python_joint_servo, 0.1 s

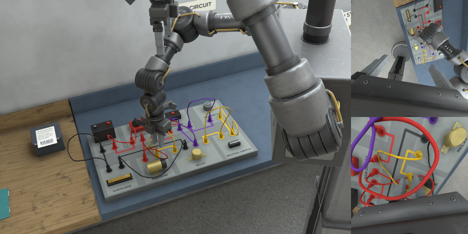R joints 84 17 -120 84 -58 -3 -85, 528 -171 99, 0 0 -100, -89 46 0, 22. L joints 153 -16 -129 81 -31 68 -157, 450 -80 590, 0 1 -100, 1 -100 -1, 110. Torso joints 931. Base. Camera 220 926 1135, 16 -76 -63, -98 -16 -5
right.servo_j([1.458, 0.295, -2.092, 1.467, -1.012, -0.051, -1.483])
right.gripper.move(0.022)
left.servo_j([2.671, -0.280, -2.259, 1.406, -0.539, 1.181, -2.741])
left.gripper.move(0.110)
torso.move(0.931)
base.move(0.000, 0.000, 0.000)

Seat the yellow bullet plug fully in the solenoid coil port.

right.servo_j([1.403, 0.278, -2.109, 1.399, -0.970, -0.065, -1.523])
right.gripper.move(0.019)
